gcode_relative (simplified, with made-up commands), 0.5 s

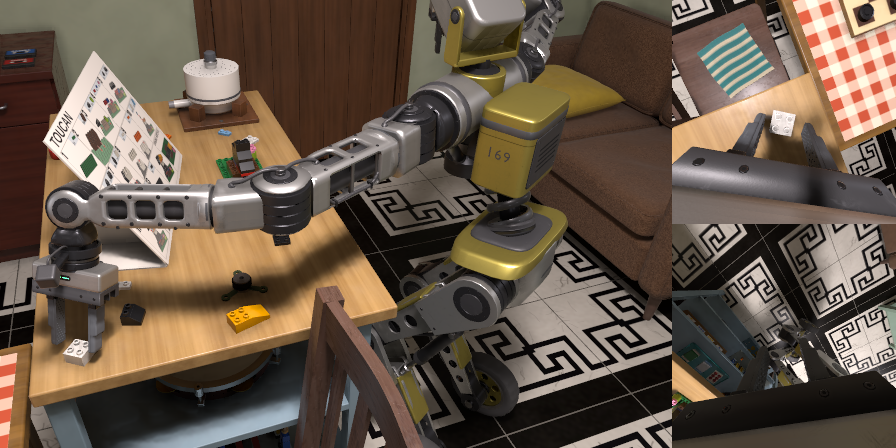R 271 -300 1026, 0 0 -100, -76 -65 0, 42. L 254 784 854, -14 31 -94, 91 41 0, 52. Base. Camera -429 1032 1509, 51 -64 -57, -78 -63 2

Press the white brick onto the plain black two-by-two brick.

T2 G91 G1 X0.5 Y-0.5 Z-10.2 A0.0 B0.1 C0.4 S18.6
